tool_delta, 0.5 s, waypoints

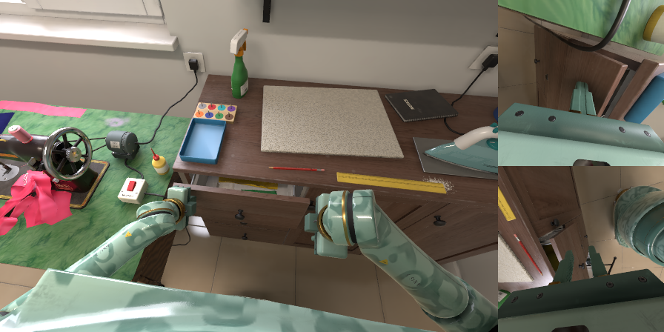R 157 511 168, 3 97 23, -13 24 -96, 29. L -181 652 311, 14 78 61, 9 -63 77, 0. Base. Head 8 56. Camera 1390, 0 83 56, 100 0 0

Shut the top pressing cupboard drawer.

R500500500 L501528522495500499500 B500500500 E500500
